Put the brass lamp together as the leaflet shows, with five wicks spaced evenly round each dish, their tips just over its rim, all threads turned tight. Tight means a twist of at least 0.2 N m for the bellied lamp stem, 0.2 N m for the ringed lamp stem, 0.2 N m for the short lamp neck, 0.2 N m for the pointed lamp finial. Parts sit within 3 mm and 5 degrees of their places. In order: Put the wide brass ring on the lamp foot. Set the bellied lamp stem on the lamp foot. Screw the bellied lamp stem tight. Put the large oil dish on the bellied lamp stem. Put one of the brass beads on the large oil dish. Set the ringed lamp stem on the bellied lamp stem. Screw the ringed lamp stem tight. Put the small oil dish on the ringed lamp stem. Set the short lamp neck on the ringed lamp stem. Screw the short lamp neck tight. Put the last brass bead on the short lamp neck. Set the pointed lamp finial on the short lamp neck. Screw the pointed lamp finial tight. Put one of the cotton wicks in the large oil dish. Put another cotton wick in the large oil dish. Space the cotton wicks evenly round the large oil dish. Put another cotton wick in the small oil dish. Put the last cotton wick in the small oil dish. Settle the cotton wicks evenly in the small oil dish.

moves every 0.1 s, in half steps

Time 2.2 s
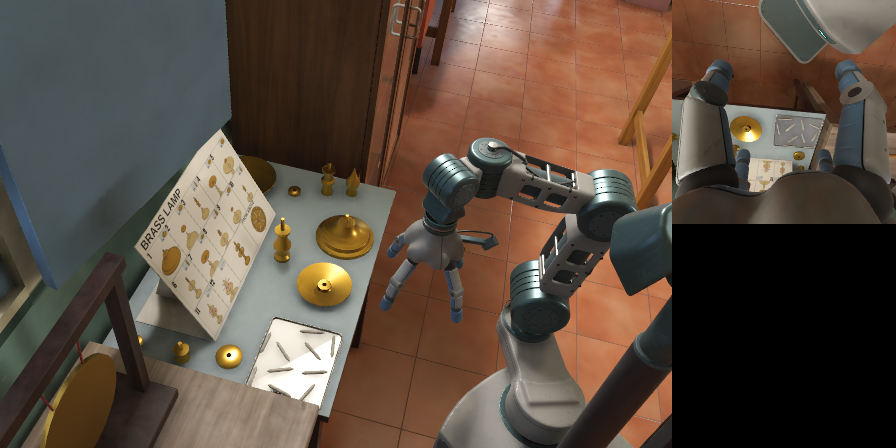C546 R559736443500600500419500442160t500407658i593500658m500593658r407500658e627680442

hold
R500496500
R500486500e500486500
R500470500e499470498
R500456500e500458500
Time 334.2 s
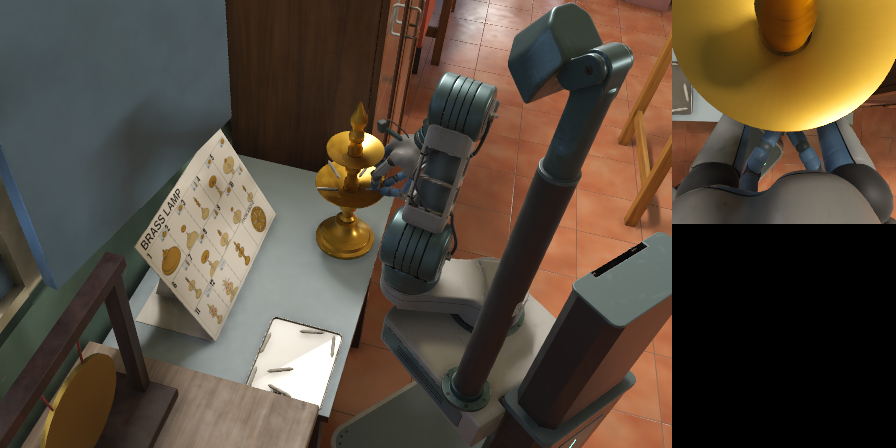C546 R546751528454588512577534553016t500483657i517500658m500518653r482500653e563651467

R505490497t500501500i499500499m500506504r494500504
R512480496t500506497i491500495m500499500r500500501
R513478491499500498500t500512494i482500490m500487494r512500494
R510484479496498496500t500516490i475500484m500476486r523500486
R508498454486492489500t500494503i507500504m500503503r498500503
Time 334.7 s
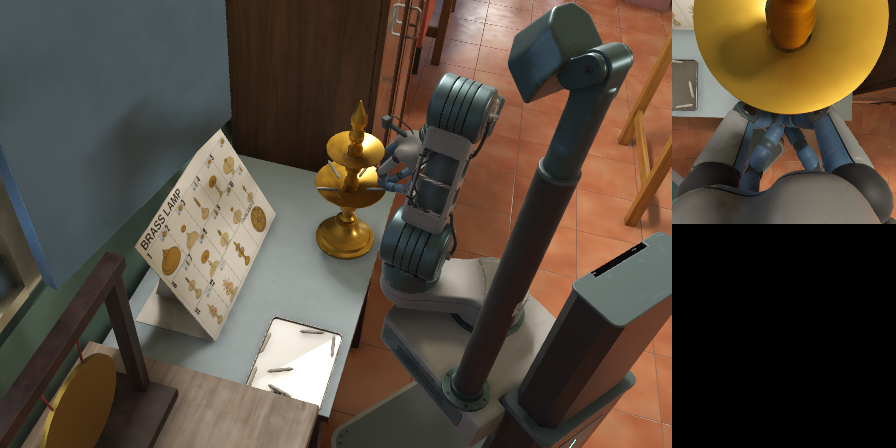C546 R548747525455589510578534553003t500490654i509500653m500512652r488500651e562650464

R508512429480484483500i509500504m500507506r493500506
R500524415480476481500m500505505r494500506
R486534409482466482500t500501499i499500499m500501500r499500500
R466542414491452487500t500499500i501500501m500499501r501500501
R451548419499440494500e490508476
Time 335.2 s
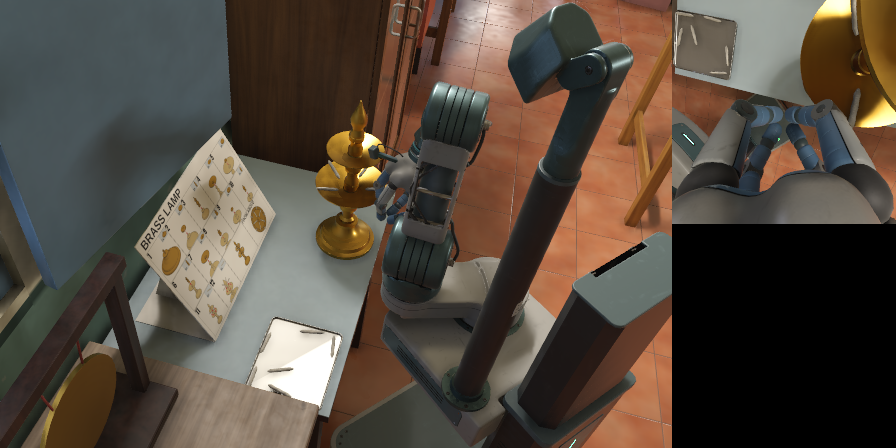C546 R547754503469594488566531568014t500484657i515500656m500517656r483500656e558649456

R442554424502434499500r500500501e492512484
R439554425503432501500
R438556428502432504500
R440556427501432506500
R447556424498434510500
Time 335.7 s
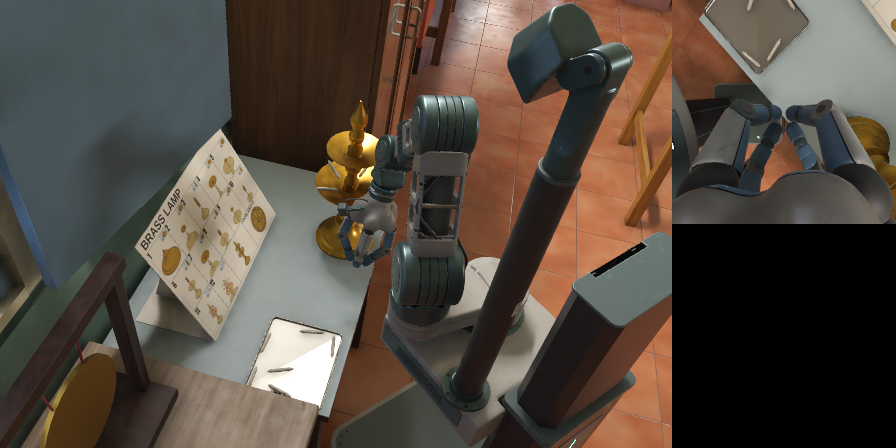C546 R531769483480594472512531594015t500483657i517500657m500517658r483500657e554653456

R455556422495434512500
R462558418491432513500
R470560417487432513500e463542525
R476560416485436514500e458550528
R481556420484442517500
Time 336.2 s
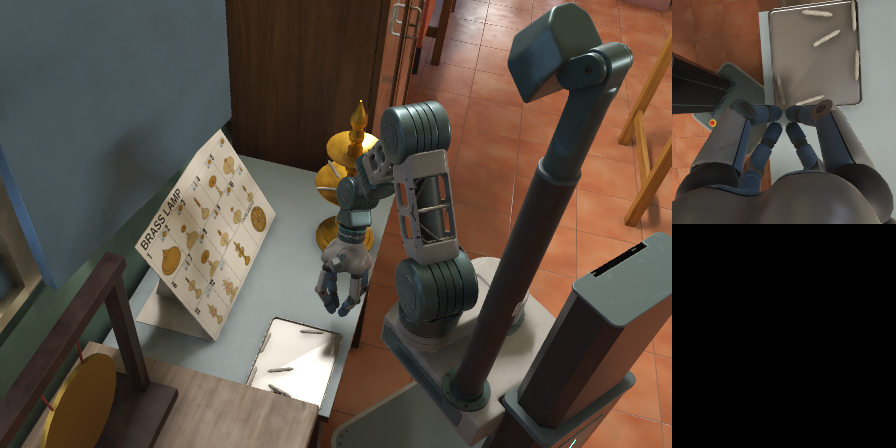C546 R522785460492588454452537579015t500483657i517500658m500517658r483500657e543663463

R488546444487458513500
R493534468493474508500
R497518486
R498506496499498503500
hold
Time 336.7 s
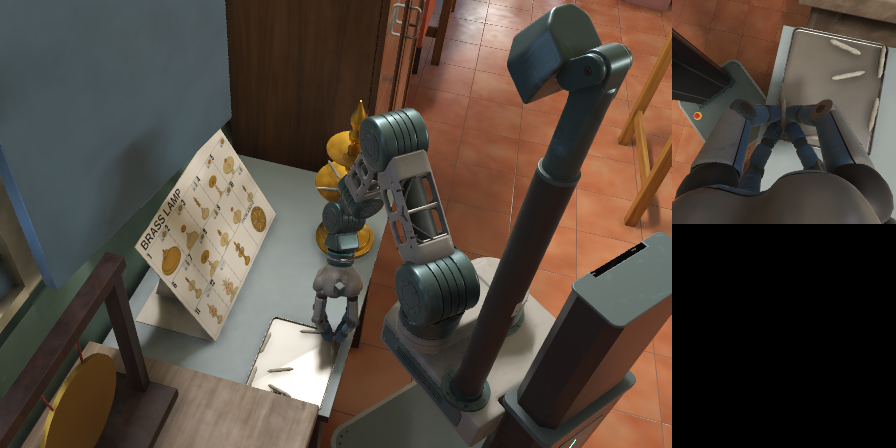C546 R520793451497585447433538564015t500483657i517500658m500517658r483500657e537670467

hold
hold
R503508492500502500500
R501516484502504499500
R497516484502504499500
